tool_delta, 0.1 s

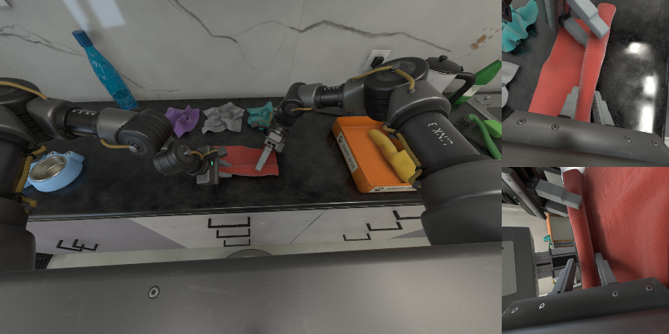R 27 486 326, -46 46 -76, -3 85 53, 37. L -82 490 315, 48 80 35, 5 38 -93, 26. Base. Head -3 56. Camera 520, 0 83 56, 100 0 0

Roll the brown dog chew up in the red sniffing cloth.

R500499499489500494500 L500500500500500500496 B500500500
